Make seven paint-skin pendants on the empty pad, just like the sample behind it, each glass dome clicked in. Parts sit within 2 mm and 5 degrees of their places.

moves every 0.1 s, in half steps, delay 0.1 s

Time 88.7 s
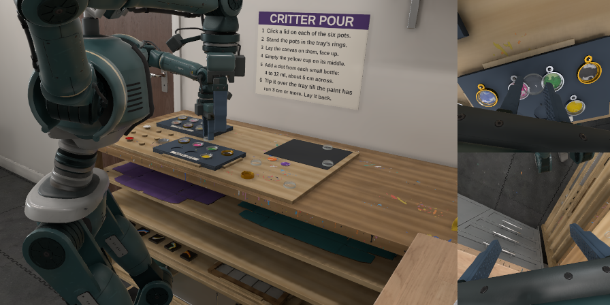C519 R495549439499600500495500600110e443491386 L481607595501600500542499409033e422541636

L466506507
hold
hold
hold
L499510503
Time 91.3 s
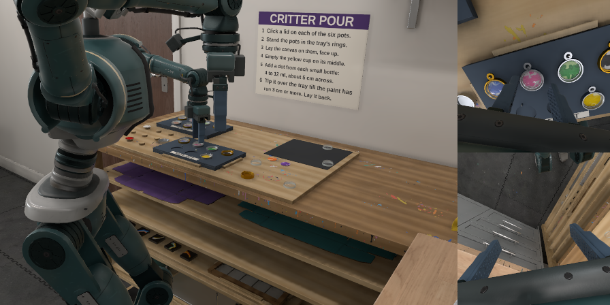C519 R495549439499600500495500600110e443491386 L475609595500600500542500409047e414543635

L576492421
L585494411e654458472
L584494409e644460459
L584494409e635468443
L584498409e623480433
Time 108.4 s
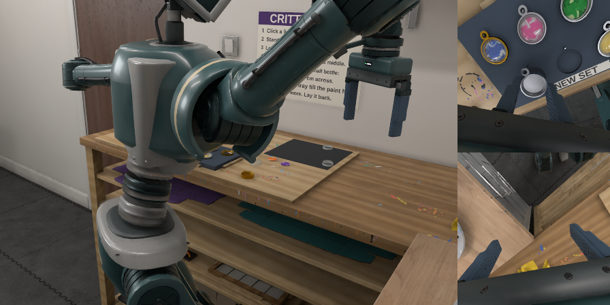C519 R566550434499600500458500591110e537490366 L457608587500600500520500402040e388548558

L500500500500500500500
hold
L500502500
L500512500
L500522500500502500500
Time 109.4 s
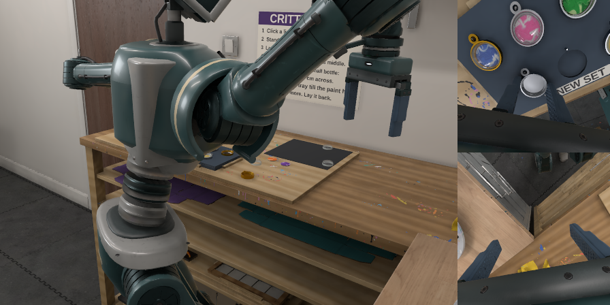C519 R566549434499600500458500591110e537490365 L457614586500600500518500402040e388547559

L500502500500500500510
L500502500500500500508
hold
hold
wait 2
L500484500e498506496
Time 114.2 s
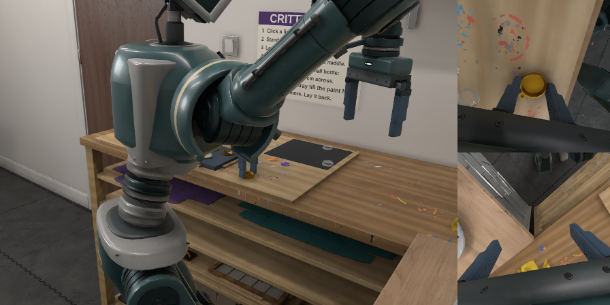C519 R566549434499600500458500591110e537491366 L516617537500600500432500426040e472540593

L498472505
L493468523500508500500
L486470546500520500500
L469466576500534500500
L451462599500544500500
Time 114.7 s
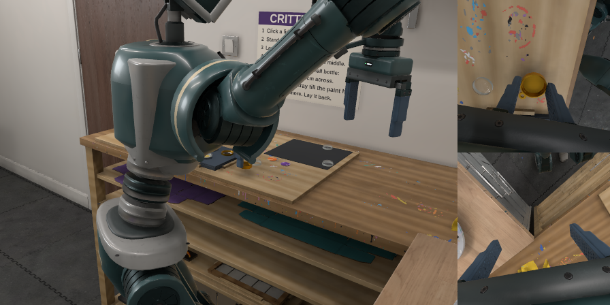C519 R566550434499600500458500591110e537491366 L514610543500600500425500433040e465537594

L433474605500550500500
L424490598501552502500
L414500585501552502500
L402502575501552502500
L390506559502552499500e360532423
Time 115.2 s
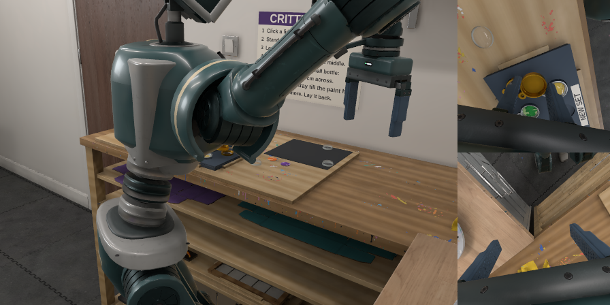C519 R566550434499600500458500591110e537491365 L494606569500600499404500473040e426541590

L387510542502548499500e371536409
L407510522501540502500
L434508510501528502500
L467504504501514502500
hold
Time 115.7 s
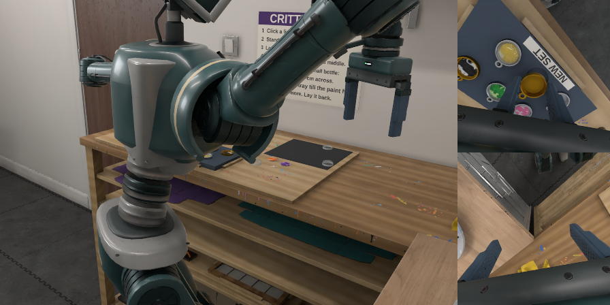C519 R566550434499600500458500591110e537491365 L470608576500600500400500508040e396547570

hold
hold
L500514500
L498526501
L500526500
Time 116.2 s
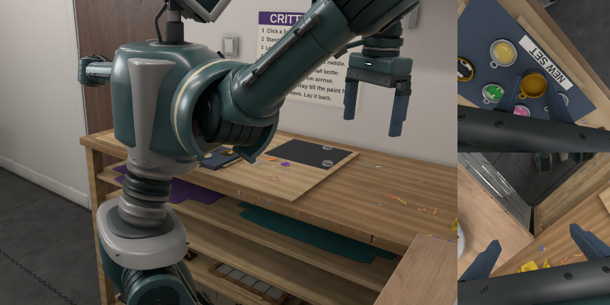C519 R566549434499600500458500591110e537491366 L470610576500600500400500508040e396547569

L500520500
L500514500
L500508500
L500504500
L500502500500500500510
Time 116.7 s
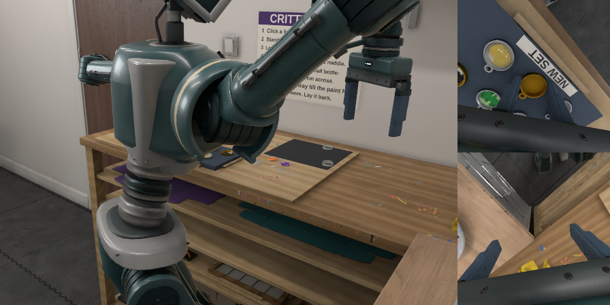C519 R566549434499600500458500591110e537491366 L470614576500600500400500508040e396546570

L500500500500500500508
L500500500
hold
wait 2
L500486500e496508495
L504472500500500500496e499508498
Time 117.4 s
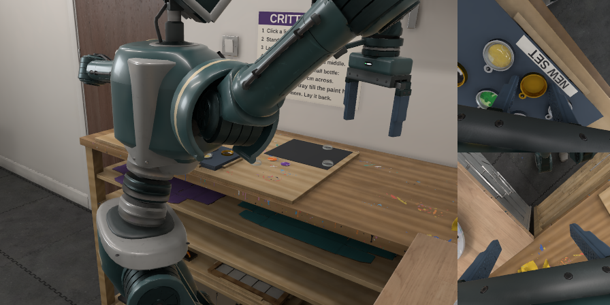C519 R566549434499600500458500591110e537491366 L470614576500600500400500508048e396546570

L523466507e516506517
L549468511
L587478502
L612486486
L627492484
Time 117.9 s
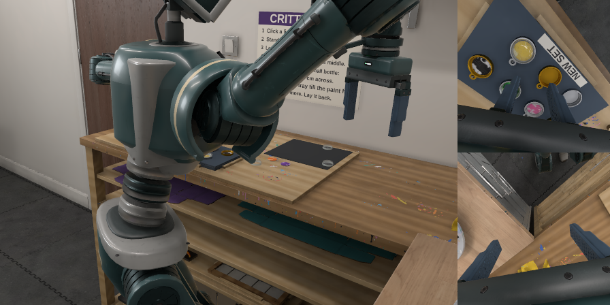C519 R566549434499600500458500591110e537491366 L480607578500600500400500508044e405545578

L632496491
L634500494
L634502494e645468529
L634506494499502498500e640472513
L628510497e633480499
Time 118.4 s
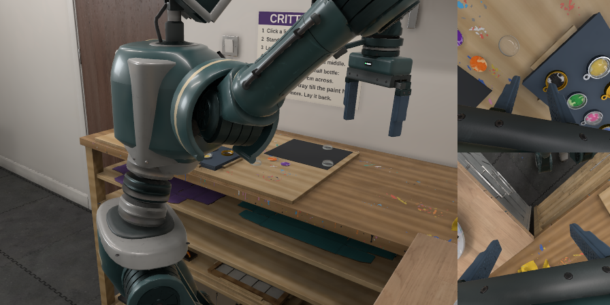C519 R566549434499600500458500591110e537490366 L515606575499600500400499508044e444537595

L602526498e604498492
L572538498
L535528500
L512510501
hold
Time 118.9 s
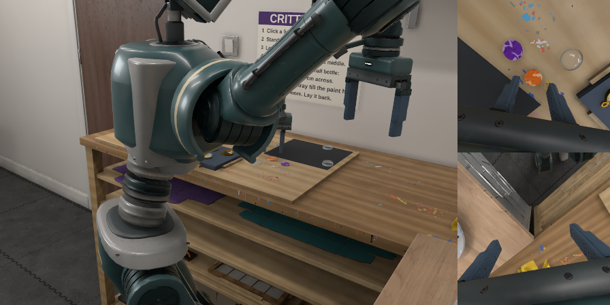C519 R566550434499600500458500591110e537490366 L539612574500600500400500509044e469536594

hold
L498518501
L497534499
L497532499
L500520500
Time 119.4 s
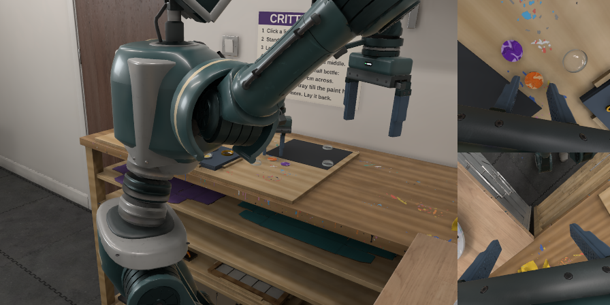C519 R566550434499600500458500591110e537491365 L539616575500600500400500509044e470537594

L500510500
L500506500
hold
hold
L500500500500500500485
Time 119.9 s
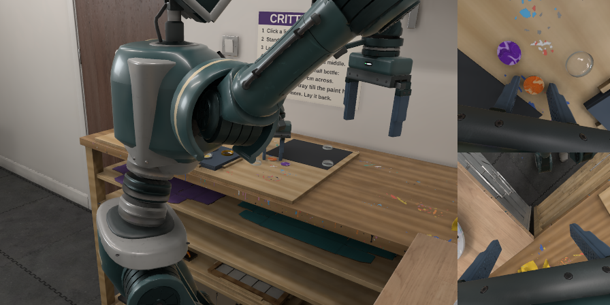C519 R566549434499600500458500591110e537491365 L538619575500600500400500509044e470538594

hold
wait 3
L500500500500500500497
hold
hold
L500486500
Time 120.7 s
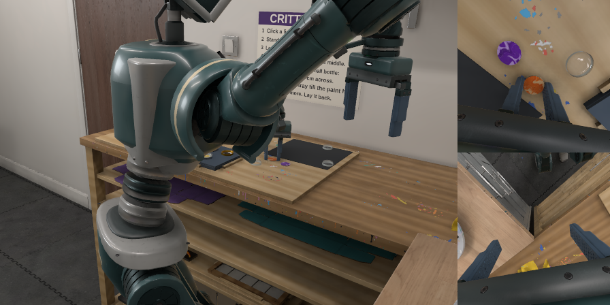C519 R566549434499600500458500591110e537491365 L538619575500600500400500509031e470538594

L497470499500498500500
L484462503500482500500
L466462507500462500500
L442464509500436500500
L424464512501416502500
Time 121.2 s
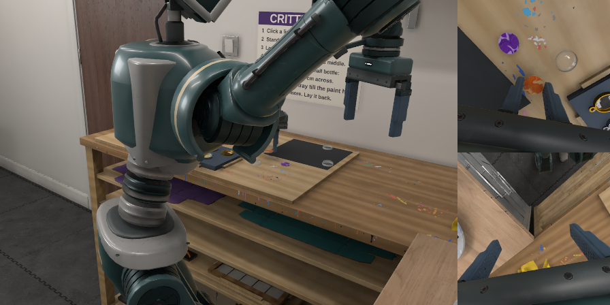C519 R566550434499600500458500591110e537491366 L533611575500600500401500489031e465536594

L416476514501408502500
L414488515500406500500
L414496513498404501500
L414498513498404501500
L415498512501404502500
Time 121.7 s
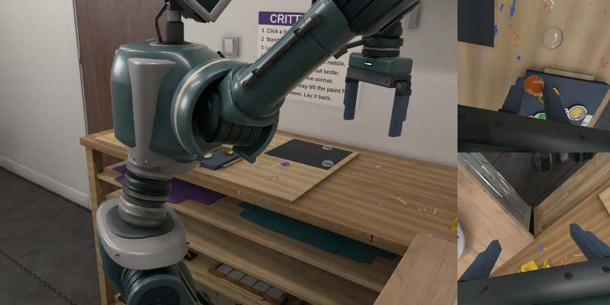C519 R566549434499600500458500591110e537491366 L511606579500600500443500418031e441538594

L416498514501404502500
L416500514500404500500
L414502515500406500500e407526454
L414502515500406500500e410528447
L415504512498404501500e418532441
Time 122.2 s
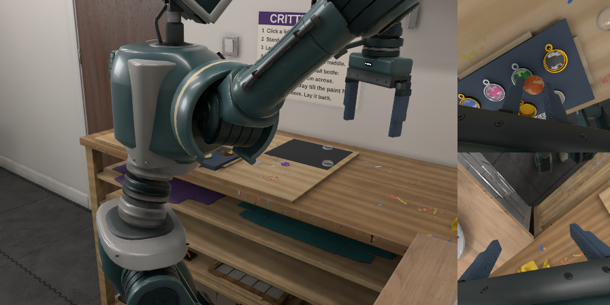C519 R566550434499600500458500591110e537491366 L488606582501600500528500404031e415543585

L415504512498404501500
L416506514499406503500
L416506514501406502500e432516428
L418508513501408502500e440518426
L434510510500426500500e457514438
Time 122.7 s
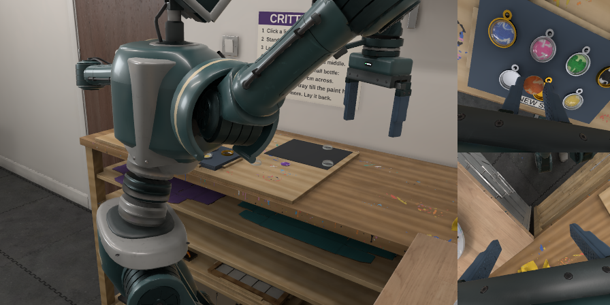C519 R566550434499600500458500591110e537490365 L465607585500600500592500461031e394549567

L455512507500450500500e474512457
L477510504501474502500
hold
hold
hold
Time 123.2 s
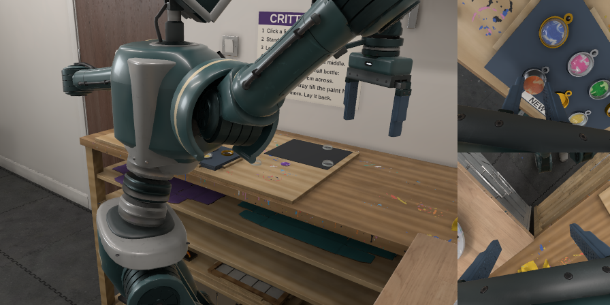C519 R566549434499600500458500591110e537491365 L457609586500600500600500493031e388552557

L501510502
L501520502
L500518500
L500512500
hold
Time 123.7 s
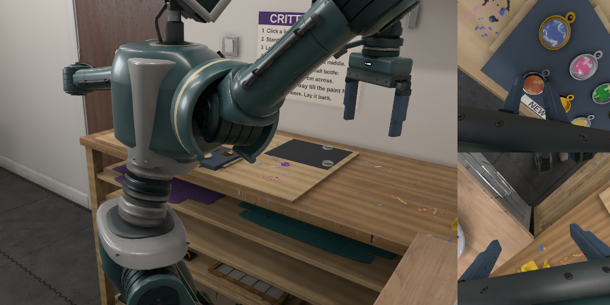C519 R566549434499600500458500591110e537491365 L457612586500600500600500492031e388551558

L502502499500500500508
hold
L500500500
hold
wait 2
L500486500
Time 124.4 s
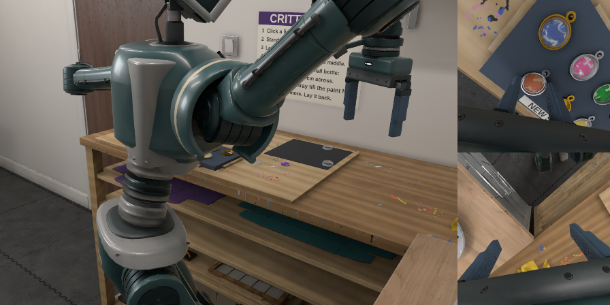C519 R566549434499600500458500591110e537491365 L457613586500600500600500492039e388551558

L504472498500502500505
L524472494500514500500
L549478487500530500500e528498542
L583486480500550500500e555494574
L610490472500568500500e587482599
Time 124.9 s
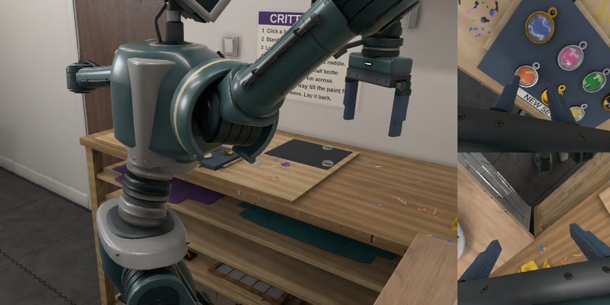C519 R566549434499600500458500591110e537491365 L462608585500600500598500481044e391550562

L622494469498574501500
L624496468498574501500
L624496468499576498500
L623498466499576498500
L623500466499574498500
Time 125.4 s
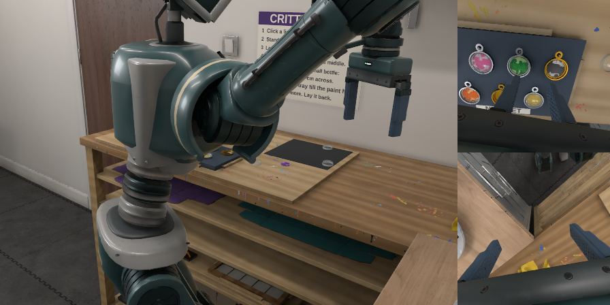C519 R566549434499600500458500591110e537491366 L494606578499600500566501425044e420542588

L624500468499574498500
L624502468499576498500e646468513
L624506468499576498500e644474498
L625518470499574498500e637486486
L620532470499572498500
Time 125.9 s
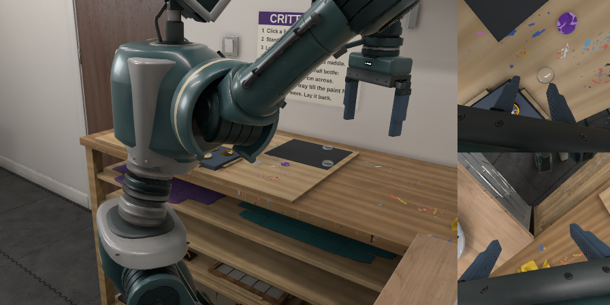C519 R566549434499600500458500591110e537490366 L527606569499600500501500400044e459533595

L597530476501558497500
L567520483501540497500
L534508493499520498500
hold
L501500502
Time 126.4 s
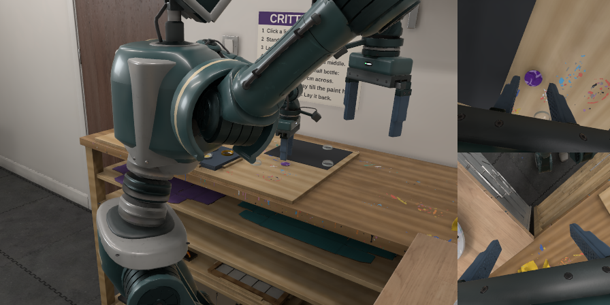C519 R566549434499600500458500591110e537490366 L549612563499600500457500410044e482535590

hold
L500504500
L498518501
L496530502
L498530501
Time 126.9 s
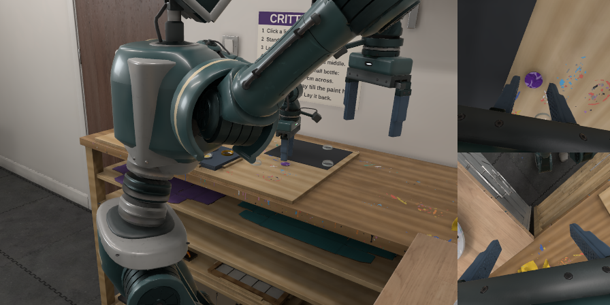C519 R566549434499600500458500591110e537490365 L549614563500600500457500410044e482535590

L500520500
L500510500
hold
L500502500
L500502500500500500485
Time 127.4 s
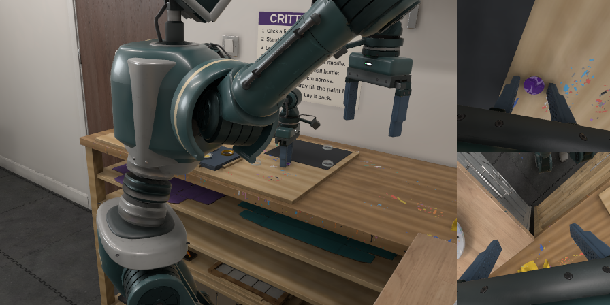C519 R566549434499600500458500591110e537491365 L548618564500600500457500410044e483538590

hold
L500500500
hold
hold
hold
L500486500500500500497
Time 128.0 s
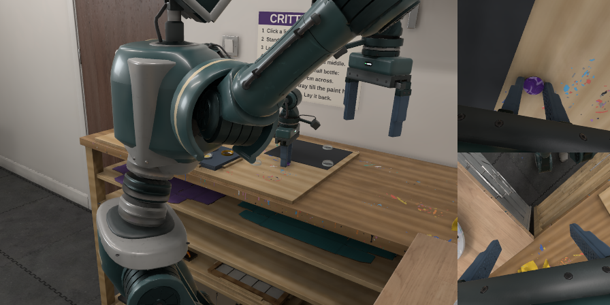C519 R566550434499600500458500591110e537491365 L548619564500600500457500410031e483538590

L496470500500498500500
L476462504500488500500
L451462509500472500500
L415462517500452500500e414480524
L389462522500436500500
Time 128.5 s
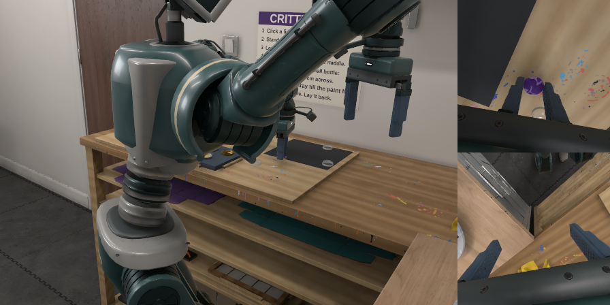C519 R566550434499600500458500591110e537491366 L543612564500600500466500406031e477535592

L377474523500428500500
L374488522501426502500
L374498522499426503500
L374500522499426503500
L372502523501426502500
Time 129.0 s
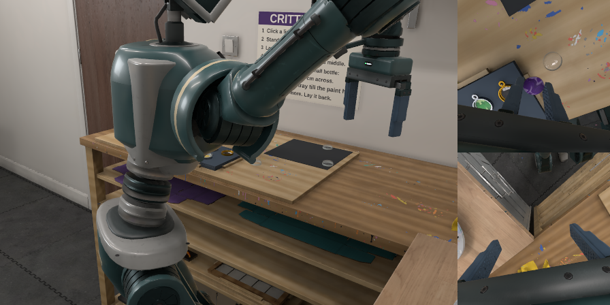C519 R566550434499600500458500591110e537491366 L511606570501600500529500404031e442536594

L376504526501428502500
L379508533501428502500e360546423
L385510537501430502500
L408514520498442501500
L434516499498460501500
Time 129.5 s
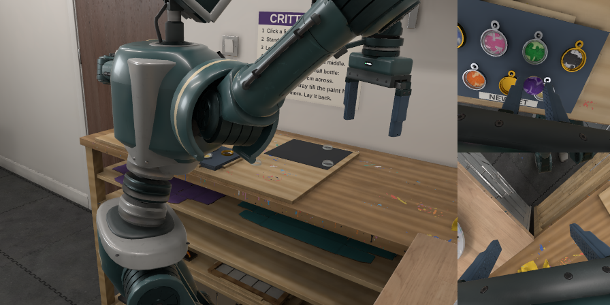C519 R566549434499600500458500591110e537491365 L479607577501600500582500443031e404548577

L466512493501480502500
hold
hold
hold
L498510501
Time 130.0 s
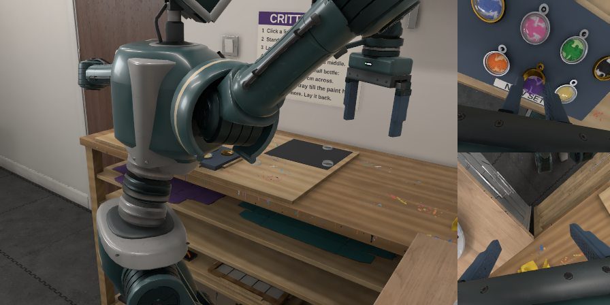C519 R566550434499600500458500591110e537491365 L470609577500600500592500460031e396549569

L498520501
L499518503
L501512502
hold
L500502500500500500508
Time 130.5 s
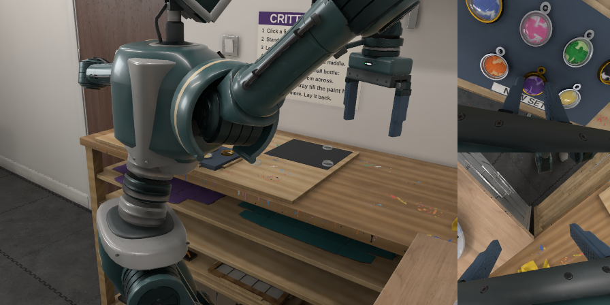C519 R566549434499600500458500591110e537491366 L470613577500600500592500460031e396549569

hold
hold
hold
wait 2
L500486500e498508496
L503472501500500500508
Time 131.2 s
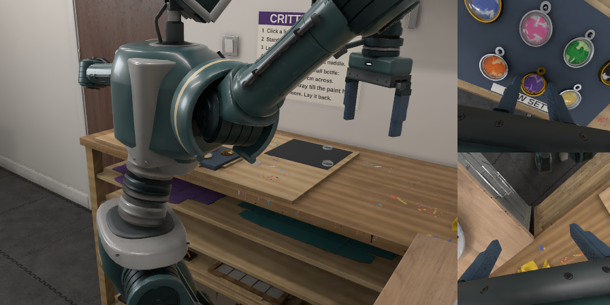C519 R566549434499600500458500591110e537491366 L470613577500600500592500460039e396549569

L522472505
L546480510500504500500
L577486496500506500500
L599492477500508500500
L613494473500508500500
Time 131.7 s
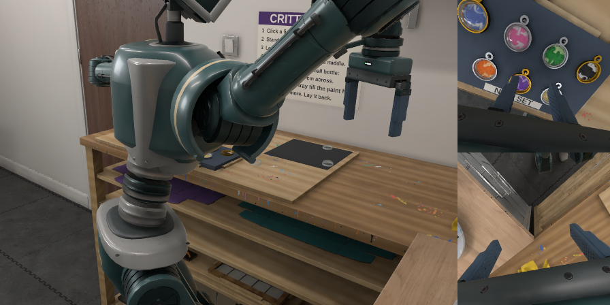C519 R566549434499600500458500591110e537491366 L479607578500600500591500458047e405547578

L618494479500508500500
L620496483500508500500
L621496485499508498500e636458533
L621496485499508498500
L621500485500508500500
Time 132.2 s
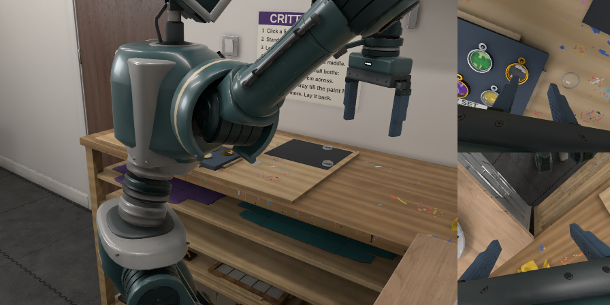C519 R566549434499600500458500591110e537491366 L511606572499600500587500451047e441536594

L620514483500508500500
L621522485499510498500
L619520486499510498500e617498473
L619510486501508497500
L620506487501508497500
